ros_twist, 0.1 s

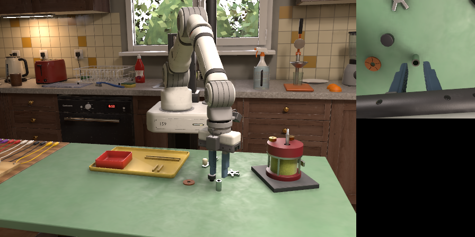R 672 228 58, 0 0 -100, 45 89 0, 27. Base. Camera 1568 271 438, -96 -17 -24, -17 99 -2

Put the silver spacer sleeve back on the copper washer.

twist: {linear: {x: 0.000, y: 0.000, z: -0.080}, angular: {x: 0.00, y: 0.00, z: 0.00}}
gripper: {position: 0.027}
cmd_vel: {linear: {x: 0.000, y: 0.000}, angular: {z: 0.00}}
